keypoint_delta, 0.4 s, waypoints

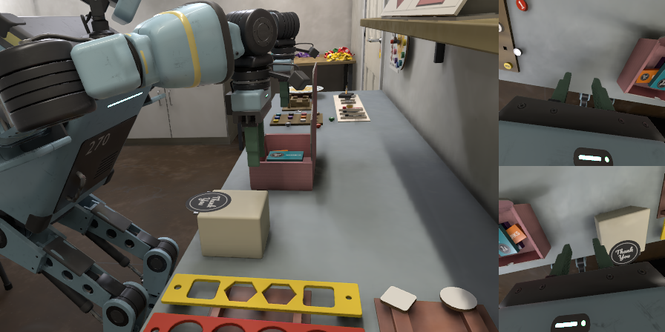R -2 223 638, 0 100 0, -20 0 -98, 40. L 90 223 1096, -1 100 0, -19 0 -98, 40. Base. Camera 349, -2 36 93, 100 7 0

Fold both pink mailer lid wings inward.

R518481508525497503477503525 L512480481472496497518503477 B500500500
